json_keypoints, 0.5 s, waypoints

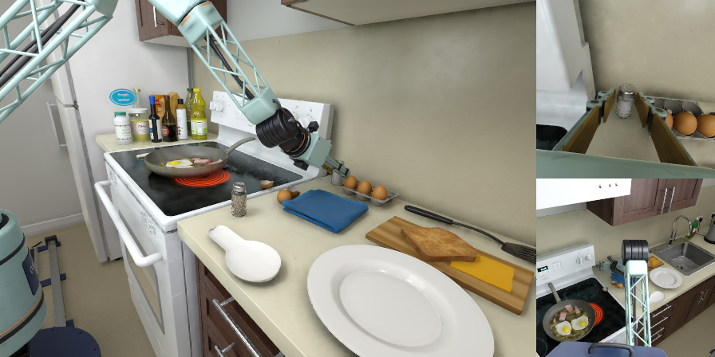R 1017 -444 971, 86 -4 -50, -5 -100 0, 50. Base. Camera 252 -937 1259, 62 70 -35, 76 -65 4
{"arm": {"points": [913.0, -438.8, 1031.2, 1018.5, -409.4, 971.0, 1014.9, -479.0, 971.2]}, "base": [0.0, 0.0, 0.000]}

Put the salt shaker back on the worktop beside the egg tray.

{"arm": {"points": [912.6, -439.2, 1030.9, 1017.6, -422.7, 971.1, 1015.4, -466.4, 971.2]}}
